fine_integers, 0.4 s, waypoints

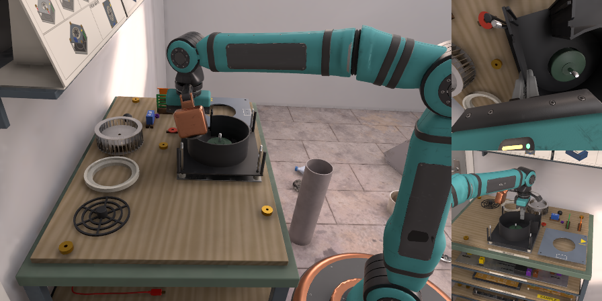R 662 -186 83, 0 0 -100, -99 -12 0, 3. Camera 528 585 560, 3 -83 -56, -99 -8 7
66229,-18627,8287,23456,-20875,22,274

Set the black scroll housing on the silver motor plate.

66230,-18638,7805,23419,-20976,-127,77
